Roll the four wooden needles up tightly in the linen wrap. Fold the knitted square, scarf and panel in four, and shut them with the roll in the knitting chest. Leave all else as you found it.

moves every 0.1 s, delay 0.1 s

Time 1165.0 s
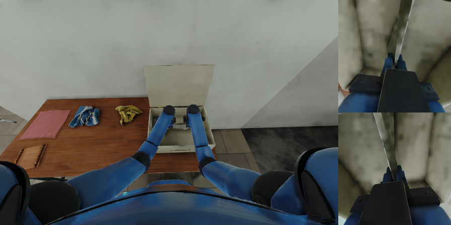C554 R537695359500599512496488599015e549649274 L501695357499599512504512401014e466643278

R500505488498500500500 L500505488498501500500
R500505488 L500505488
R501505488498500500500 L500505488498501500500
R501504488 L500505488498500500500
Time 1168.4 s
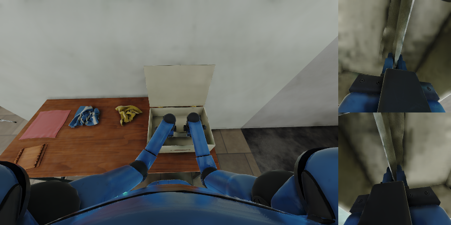C554 R537701344500600503496497600015e551652264 L501701342500600504504504400014e463647270

hold
hold
hold
hold
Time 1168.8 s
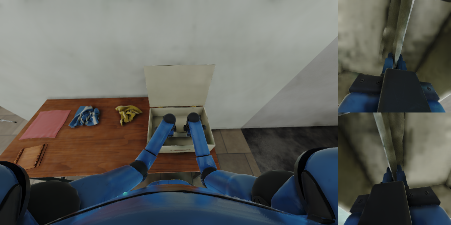C554 R537701344500600503496497600015e551652264 L501701342500600504504504400014e463647270

hold
hold
hold
hold
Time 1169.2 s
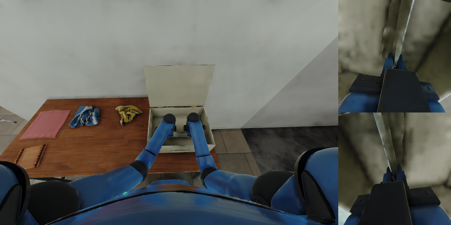C554 R537701344500600503496497600015e551652264 L501701342500600504504504400014e463647270

hold
hold
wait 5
R500500499 L500500498499501500500
R500501497499500500500 L500501497
